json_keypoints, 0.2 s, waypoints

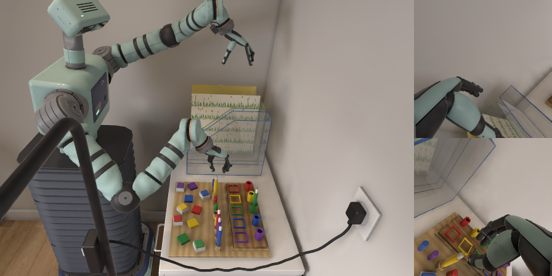R 542 -177 159, 5 0 -100, 100 0 5, 26, tips 13 20 105, 20 58 105, 6 59 105. L 601 37 490, 0 0 -100, -100 0 0, 81, tips 13 10 103, 18 -89 104, 3 -90 105. Camera 444 -965 799, 5 84 -54, 100 -3 5
{"right": {"points": [536.0, -177.3, 278.9, 518.8, -177.0, 157.9, 564.8, -177.0, 160.1], "thumb": [13.0, 19.9, 104.7], "index": [20.2, 58.5, 105.2], "middle": [5.6, 58.6, 105.3]}, "left": {"points": [600.5, 36.5, 609.8, 550.3, 36.6, 489.8, 650.9, 36.7, 489.8], "thumb": [12.7, 10.3, 103.3], "index": [17.8, -89.1, 104.3], "middle": [3.4, -89.5, 105.2]}}

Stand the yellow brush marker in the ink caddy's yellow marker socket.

{"right": {"points": [530.3, -173.0, 268.2, 511.9, -172.4, 147.4, 558.3, -172.3, 149.2], "thumb": [13.2, 19.7, 104.7], "index": [20.2, 59.0, 105.2], "middle": [5.5, 58.7, 105.2]}, "left": {"points": [601.1, 36.2, 609.5, 550.8, 36.4, 489.5, 651.4, 36.4, 489.5]}}
